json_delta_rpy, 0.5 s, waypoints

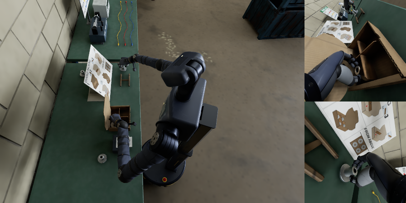R 644 -557 49, 31 -31 -90, 89 42 16, 26, tips 15 26 124, 24 69 125, 7 67 125, -10 40 62, -21 40 56. L 473 20 55, 38 12 -92, -54 83 -12, 33, tips 15 -23 125, 24 -71 125, 6 -71 125, -10 -41 61, -22 -40 55. Base. Camera 98 477 1284, 10 -51 -85, -95 -30 7

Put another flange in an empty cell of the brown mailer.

{"right": {"position": {"x": -13.5, "y": 63.6, "z": 54.7}, "rotation": {"roll": 1.8, "pitch": -1.8, "yaw": 9.5}, "grip": 0.10, "thumb": {"thumb_x": 0.9, "thumb_y": 15.6, "thumb_z": -3.8}, "index": {"index_x": -1.2, "index_y": -7.8, "index_z": -1.5}, "middle": {"middle_x": -1.1, "middle_y": -7.8, "middle_z": -2.2}, "ring": {"ring_x": 0.1, "ring_y": 0.4, "ring_z": -4.2}, "little": {"little_x": -0.2, "little_y": 0.9, "little_z": -3.8}}, "left": {"position": {"x": -27.3, "y": 47.0, "z": 60.4}, "rotation": {"roll": -0.9, "pitch": 0.5, "yaw": 0.8}, "grip": 0.35, "thumb": {"thumb_x": 0.1, "thumb_y": -0.4, "thumb_z": 0.0}, "index": {"index_x": 0.1, "index_y": 0.0, "index_z": 0.0}, "middle": {"middle_x": 1.0, "middle_y": 0.0, "middle_z": 0.0}, "ring": {"ring_x": 0.1, "ring_y": 0.1, "ring_z": 4.4}, "little": {"little_x": 1.1, "little_y": 1.6, "little_z": 3.0}}, "base": {"forward": -0.1, "left": 0.0, "turn_left": 0.0}}
